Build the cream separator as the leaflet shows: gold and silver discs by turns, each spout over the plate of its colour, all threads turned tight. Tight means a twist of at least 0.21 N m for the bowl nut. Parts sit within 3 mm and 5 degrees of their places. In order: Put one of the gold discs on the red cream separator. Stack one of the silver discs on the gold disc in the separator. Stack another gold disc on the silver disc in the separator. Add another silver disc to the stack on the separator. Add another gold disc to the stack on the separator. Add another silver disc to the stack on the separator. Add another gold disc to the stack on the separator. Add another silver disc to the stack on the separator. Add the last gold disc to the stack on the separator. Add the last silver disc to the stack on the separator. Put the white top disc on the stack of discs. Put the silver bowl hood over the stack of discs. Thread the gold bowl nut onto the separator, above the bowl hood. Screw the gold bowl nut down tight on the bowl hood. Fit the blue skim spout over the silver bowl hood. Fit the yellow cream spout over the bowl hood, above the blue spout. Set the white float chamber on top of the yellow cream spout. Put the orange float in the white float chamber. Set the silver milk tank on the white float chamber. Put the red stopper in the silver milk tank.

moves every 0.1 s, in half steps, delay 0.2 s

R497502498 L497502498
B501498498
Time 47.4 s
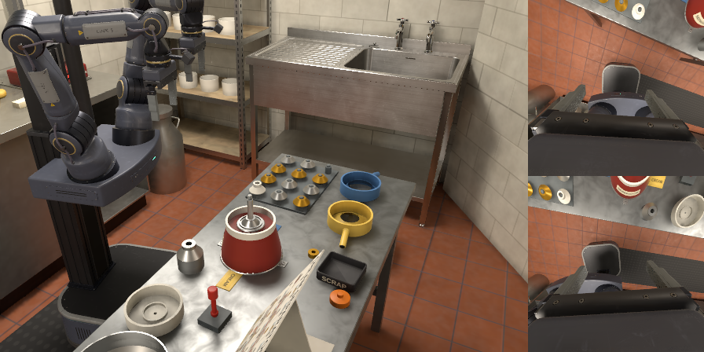C529 R429612540500600500478500402110e348558532 L440609616500600500478500402110e387555676

L496500499 B507492493
B515483487
B524474482
B531466478
B537460474
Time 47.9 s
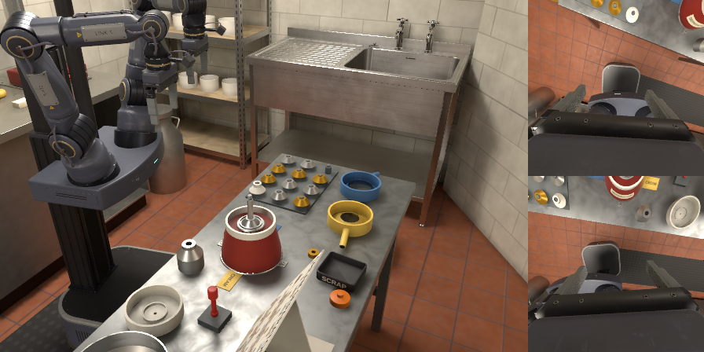C529 R431612529500600500475500403110e350558524 L445609605500600500475500403110e394555667

B541454469
B545451467
B546451467
B543453468
B541455469
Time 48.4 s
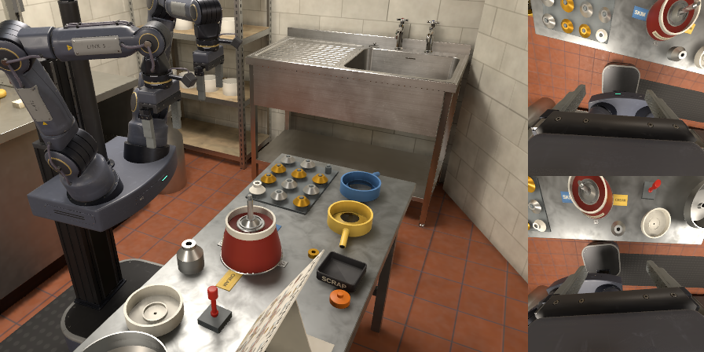C529 R437612491499600500464500407110e355558496 L460610565499600500464500407110e415555633

B539458471
B535463475
B529470479
B522477484
B512487490
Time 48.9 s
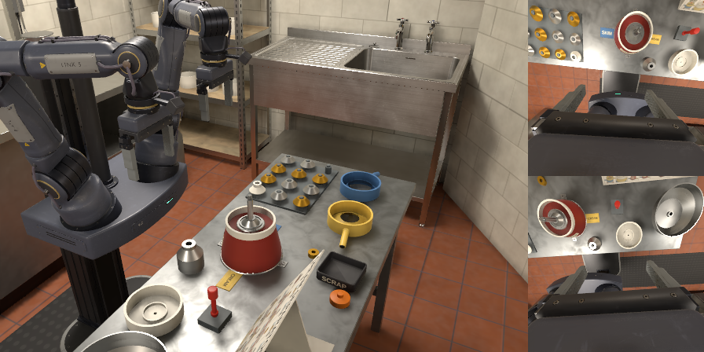C529 R437612457500600500455500411110e357557470 L467609528500600500455500411110e430555601

hold
hold
hold
hold
hold
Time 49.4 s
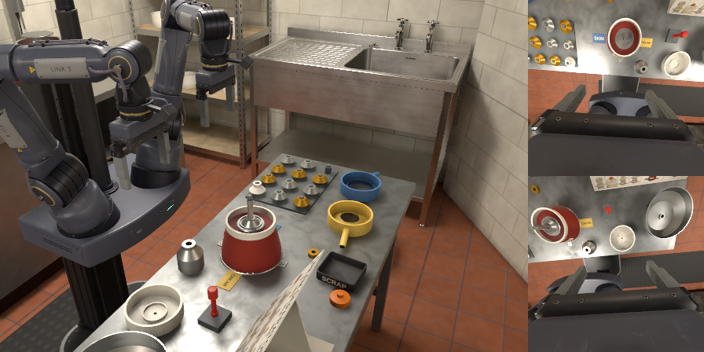C529 R436611453500600500453500412110e356557467 L467609523500600500454500411110e432555596

hold
hold
R499504502 L499504504500500500460
R498520499 L511518512
R502540494500500500460 L529534522
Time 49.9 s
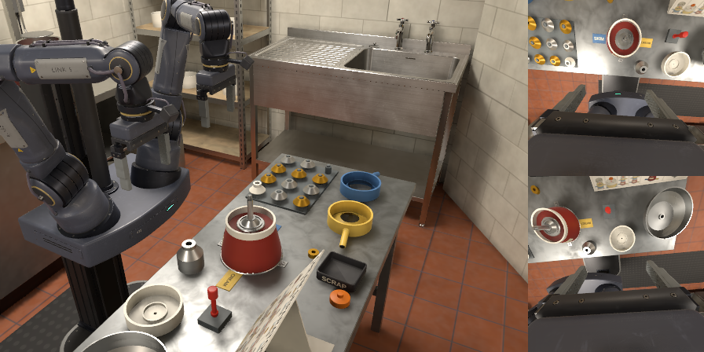C529 R437612452500600500453500412110e357558466 L468610523500600500454500411110e432555595

R503568488500498500460 L550560536
R506586485498498499460 L567580550
R505578486 L579594558
R503552492500500500460 L579594558
R499526497501500498460 L579598558
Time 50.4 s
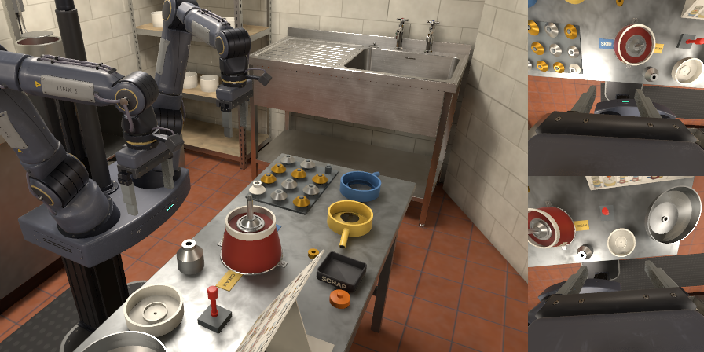C529 R438629449500600500454500411090e359558465 L483626533499600500454500411070e434556597

R497510501501500498464 L579600558
L577600557
L577600557
L575600553
L575604553499498497500
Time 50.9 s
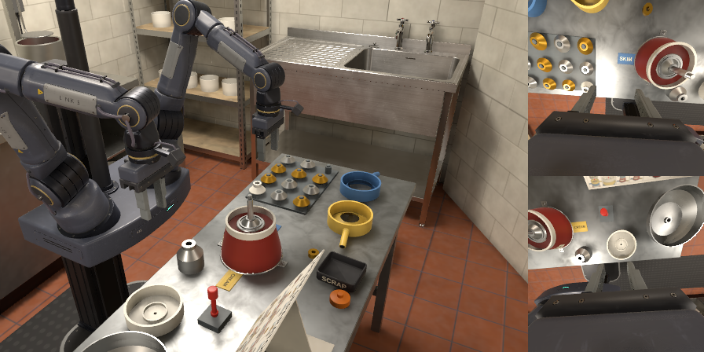C529 R438632448500600500454500411040e360558464 L502650546499600500453500411070e442558592

L572606551
L568608549
L564614545
L551608535
L531592521
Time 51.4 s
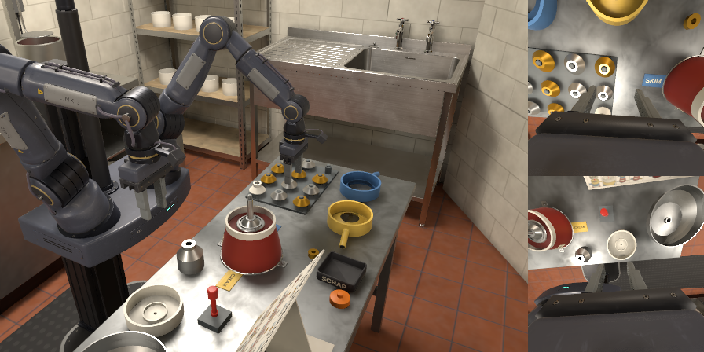C529 R439632448500600500454500411040e360558464 L522678560500600500454500411070e461568585

L512562508
L500532500
hold
R497500501 L498500499
hold
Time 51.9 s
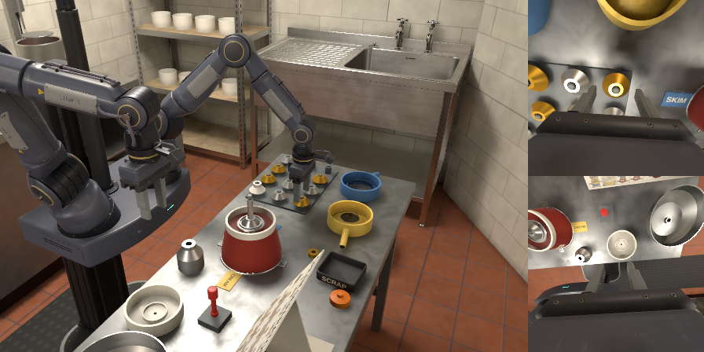C529 R438632448500600500454500411040e360558464 L528696564500600500454500411070e474579583

hold
hold
R496502502
L494500501
R494502501
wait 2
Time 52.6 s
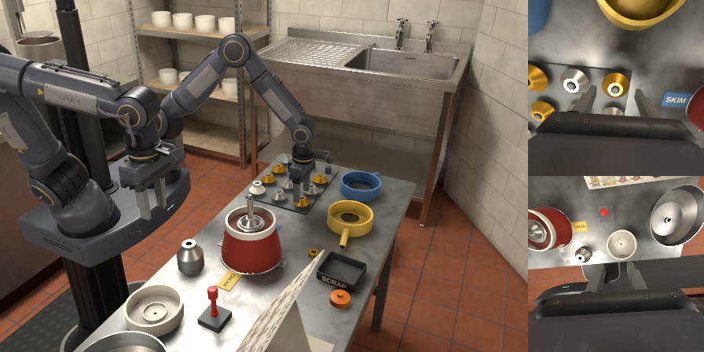C529 R438632448500600500454500411040e360558464 L527696564500600500454500411070e474579583

hold
L499516502
L499530502
L499536502
L498534503
L496522502
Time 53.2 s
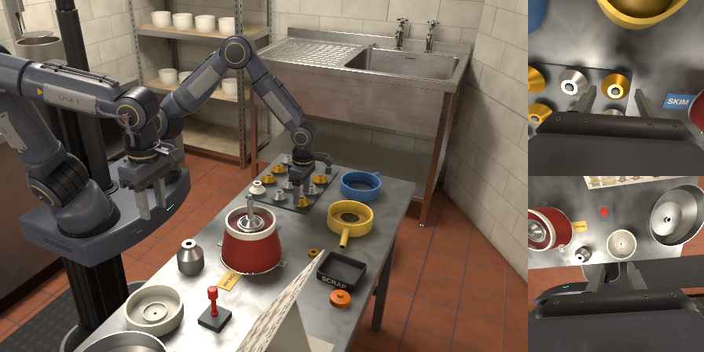C529 R438632448500600500454500411040e359558465 L528699564500600500454500411070e476580582

hold
hold
L499500502500500500483
hold
hold
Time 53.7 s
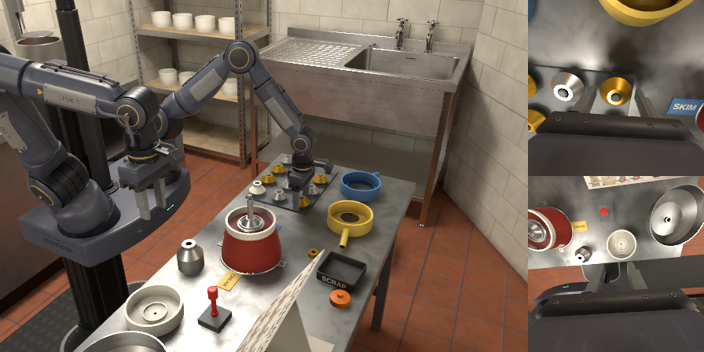C529 R438632448500600500454500411040e359558465 L528703564500600500454500411070e478583581

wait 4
L497500501500500500495
hold
hold
L498480499
L495456497
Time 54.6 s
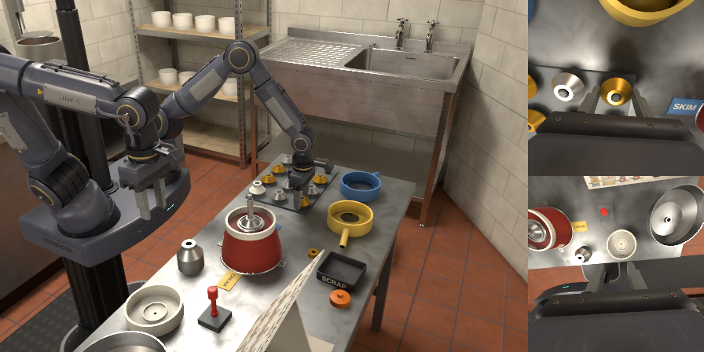C529 R438632448500600500454500411040e359558465 L528703564500600500454500411057e478583581

L482424480497500501500
L469402457496500502500
L453402434491500506500
L442408418484500509500
L435420408482500509500
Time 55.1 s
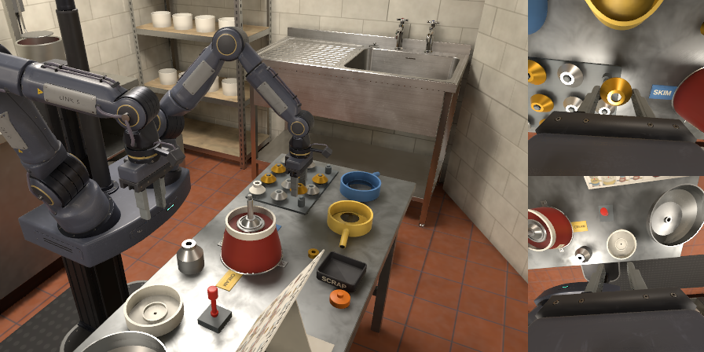C529 R438632448500600500454500411040e359558465 L522683556498600496454496411057e467572583

L431430402481500511500
L427436397479500513500
L426440395478500512500
L426446395479502510500
L425452394483502508500
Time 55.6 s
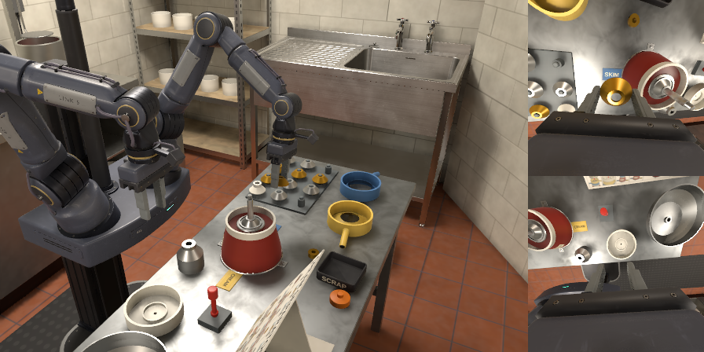C529 R438632448500600500454500411040e360558465 L506666532490598481455478413057e458565585

L427466400488500507500
L433476409492500504500
L455496438
L479512471
L491514492
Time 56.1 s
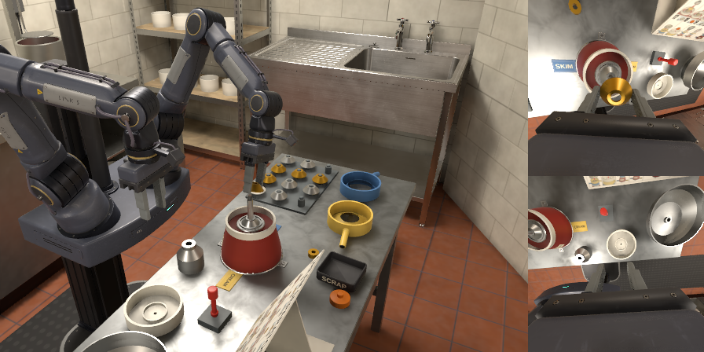C529 R438632448500600500454500411040e360558465 L488655506484594470457466417057e453562581

hold
hold
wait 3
L499502504
hold
hold
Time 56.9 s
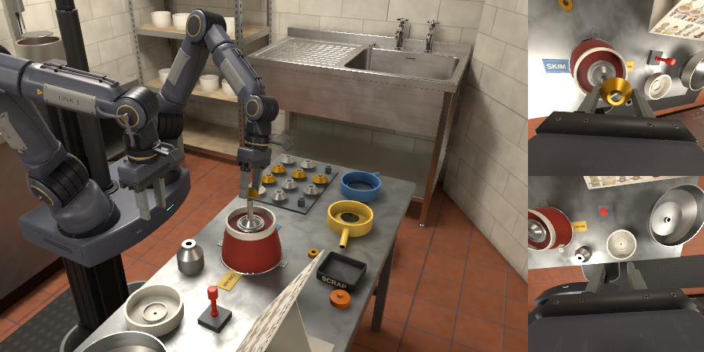C529 R438632448500600500454500411040e360558465 L487657504484594470457466417057e453563578

L499500502
hold
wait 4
L496516502
L496532502501498498500
L498538503
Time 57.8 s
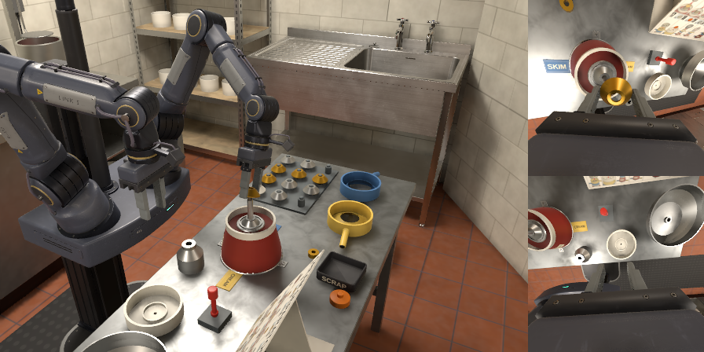C529 R438632448500600500454500411040e360558465 L487658504484594470457466417057e454563578

L499534502
L497522501
L496512499501500498500
L496506499513500492500
L498510503526500486500
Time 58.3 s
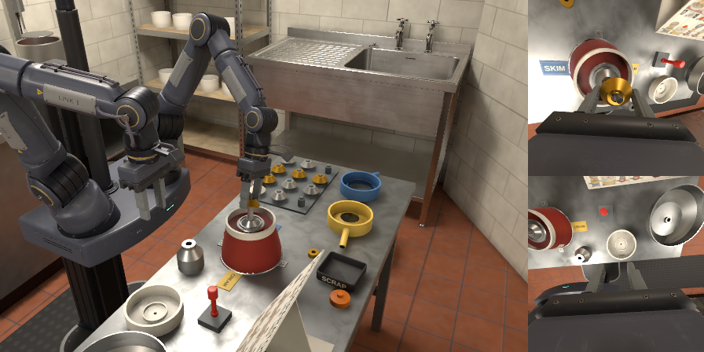C529 R438632448500600500454500411040e360558465 L487665504485594470457467416057e456565576

L501516506534500482500
L502524508534500482500
L502536508526500486500
L501548506518500491500
L499548504511500495500
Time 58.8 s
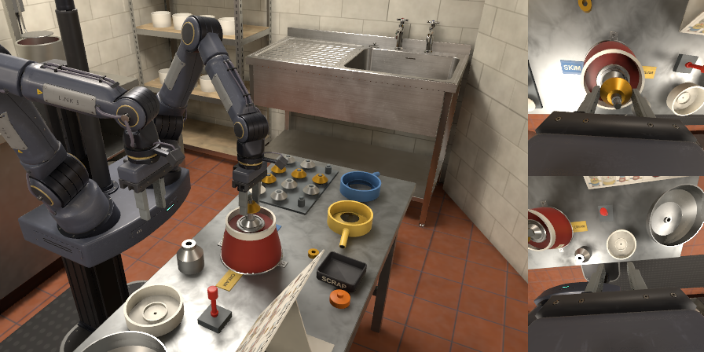C529 R438632448500600500454500411040e360558465 L487670505498600494454494411057e452564565

L498536503504500498513
L496520502
hold
hold
hold
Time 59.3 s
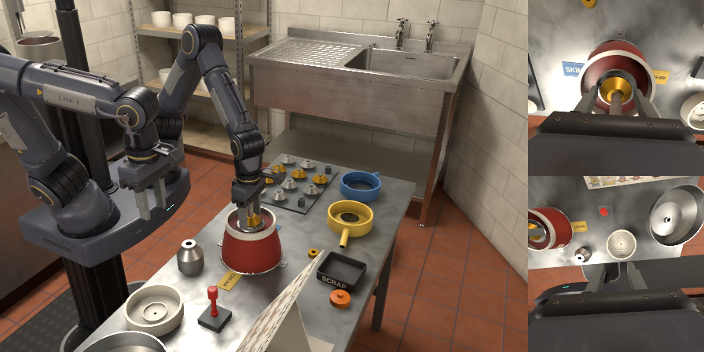C529 R438632448500600500454500411040e359558465 L487678505501600501454501411070e453568556

L498502503
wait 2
L499482502
L499458502
L499424502
L498402506
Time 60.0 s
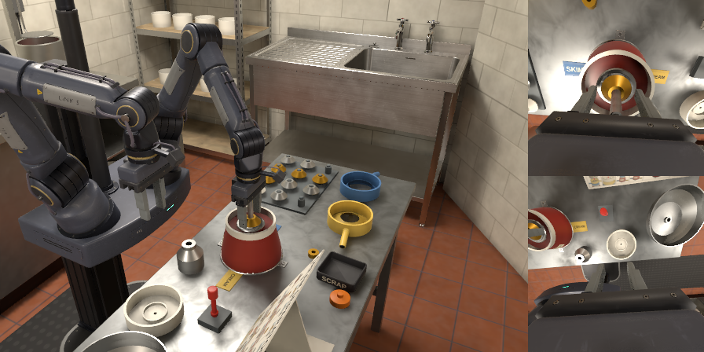C529 R438632448500600500454500411040e359558465 L487676505501600501454501411070e452567557

L503400524
L511420548
L524456579
L532494603
L535522616
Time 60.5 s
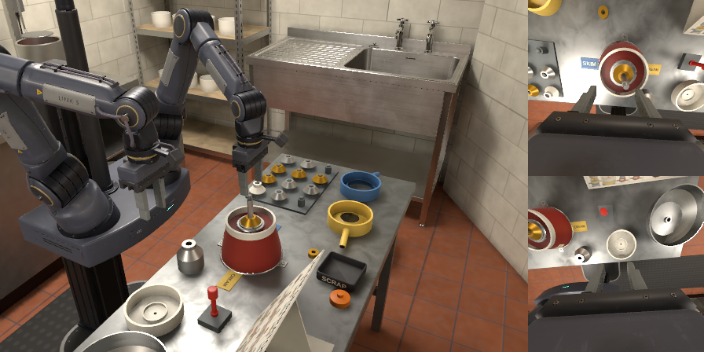C529 R438632448500600500454501411040e360558465 L490653514501600500454501411070e445560573

L534542617500500500500
L533556612
L533564609500500500500
L530568602
L529572599500500500500
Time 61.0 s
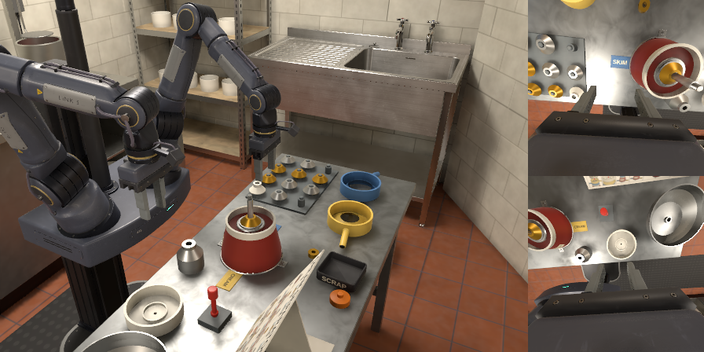C529 R438632448500600500454500411040e360558465 L500664544500600500454500411070e447560586

L528578598
L527582593
L523586583
L518582566
L510566538
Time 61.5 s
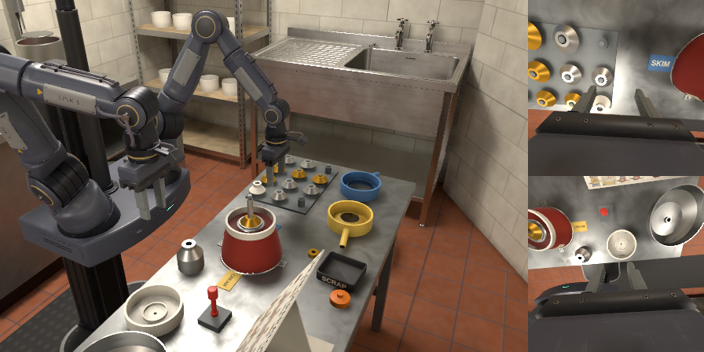C529 R438632448500600500454500411040e360558465 L507683567500600500454500411070e455564589

L502548516
L498526503
hold
hold
hold
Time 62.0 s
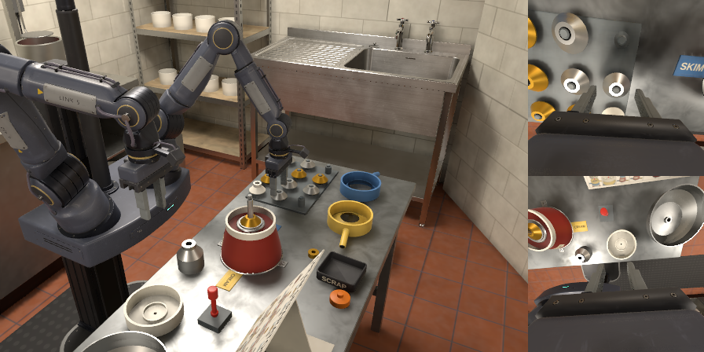C529 R438632448500600500454500411040e360558465 L509696574500600500454500411070e466571588

hold
hold
L498500499
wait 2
L497500501
hold
L497502501
L497516501
L497530501
L499536502
L499532502
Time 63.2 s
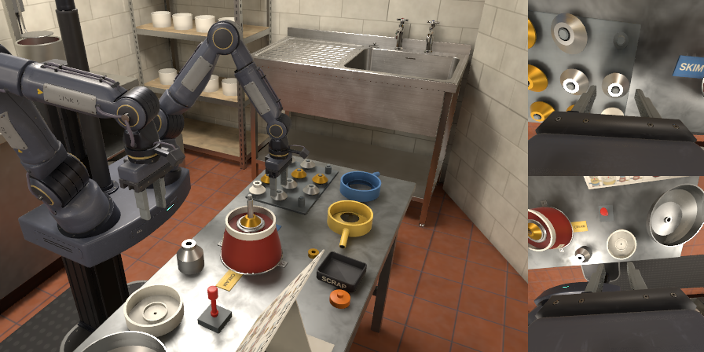C529 R438632448500600500454500411040e360558465 L509698574500600500454500411070e467573587

L499520502
hold
hold
L497500501500500500483
hold
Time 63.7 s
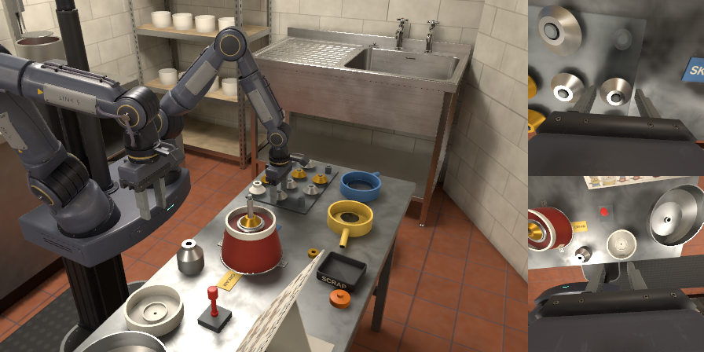C529 R438632448500600500454500411040e360558465 L509703574500600500454500411070e471575587

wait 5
L497500501500500500495
hold
hold
L498480499
L497454493
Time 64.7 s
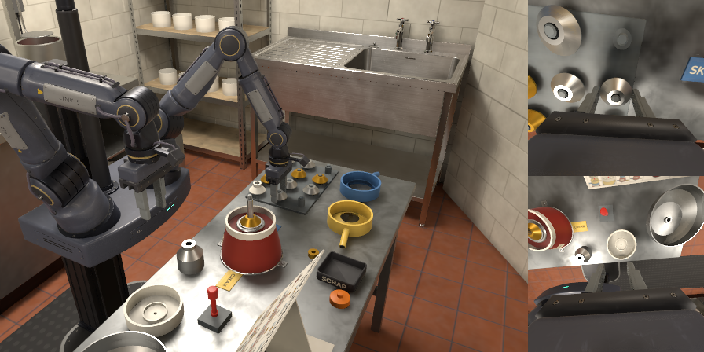C529 R438632448500600500454500411040e360558465 L509703574500600500454500411057e470575587

L487424469497500501500
L477406441496500502500
L471404415489500505500
L467412403484500509500
L464418396482500509500
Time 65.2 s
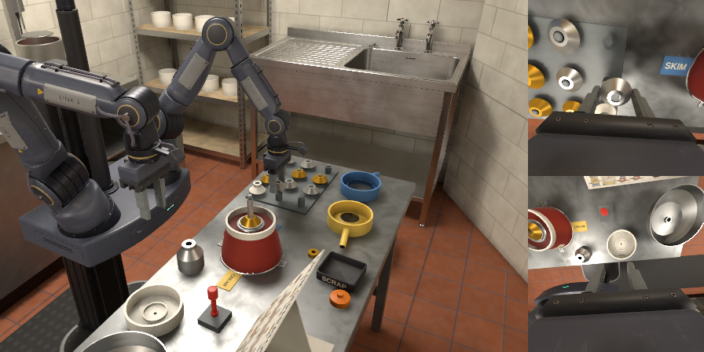C529 R438632448500600500454500411040e360558465 L506685565499600497454497411057e457565588

L461424389481500511500
L459430385481500511500
L460436384479500510500
L459442378479500510500
L459452378482500509500
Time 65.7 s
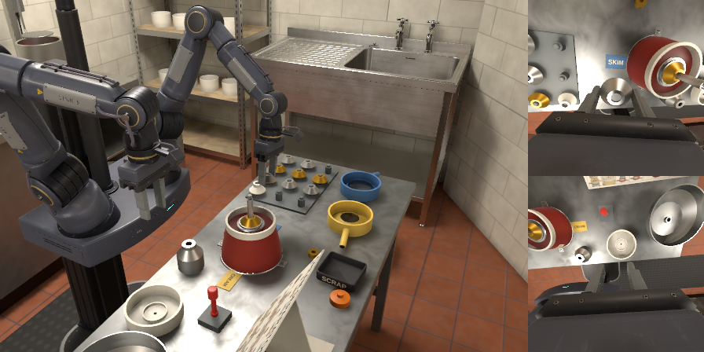C529 R438632448500600500454500411040e360558464 L497664535490598481455478413057e450561588

L462472385488500507500
L465492399493500503500e524514432
L477518438e525516442
L489532473497500501500e528518459
L498524496
